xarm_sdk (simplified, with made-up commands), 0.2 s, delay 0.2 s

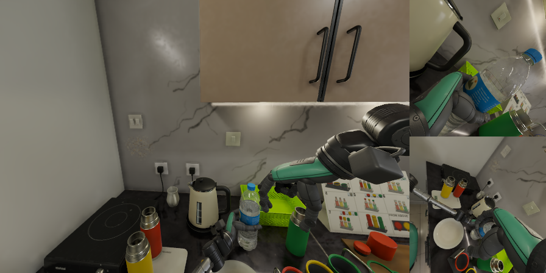R 366 -132 372, 1 -1 -100, 68 74 0, 55, tips 15 12 124, 23 82 126, 6 82 126, -10 41 66, -21 39 59. L 608 -143 127, 26 -97 0, -97 -26 -1, 73, tips 15 -4 125, 21 -102 126, 4 -82 125, -12 -87 122, -28 -95 107. Base. Head 6 11. Camera 110 9 597, 97 10 -23, 10 -100 0
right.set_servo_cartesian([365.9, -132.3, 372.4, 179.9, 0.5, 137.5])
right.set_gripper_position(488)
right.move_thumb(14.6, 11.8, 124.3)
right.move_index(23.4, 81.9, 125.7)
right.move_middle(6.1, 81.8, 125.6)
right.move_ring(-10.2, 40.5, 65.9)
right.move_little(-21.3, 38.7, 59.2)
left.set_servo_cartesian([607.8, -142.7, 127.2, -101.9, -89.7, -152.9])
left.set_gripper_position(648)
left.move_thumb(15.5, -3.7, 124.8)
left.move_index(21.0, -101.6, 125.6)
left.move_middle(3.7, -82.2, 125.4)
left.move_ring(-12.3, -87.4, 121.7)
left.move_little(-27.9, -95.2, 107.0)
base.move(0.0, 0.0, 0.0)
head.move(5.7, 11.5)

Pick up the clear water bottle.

right.set_servo_cartesian([366.0, -132.2, 372.4, 179.9, 0.5, 137.5])
right.set_gripper_position(490)
right.move_thumb(14.7, 10.9, 124.4)
right.move_middle(6.0, 82.4, 125.7)
right.move_ring(-10.3, 40.6, 65.7)
right.move_little(-21.2, 38.9, 58.8)
left.set_servo_cartesian([586.4, -99.1, 166.2, -113.4, -89.5, -132.6])
left.set_gripper_position(63)
left.move_thumb(18.9, -48.4, 116.2)
left.move_index(20.1, -77.9, 129.5)
left.move_middle(4.7, -62.0, 120.7)
left.move_ring(-12.3, -82.8, 121.6)
left.move_little(-27.1, -91.5, 108.6)
base.move(0.0, 0.2, 0.0)
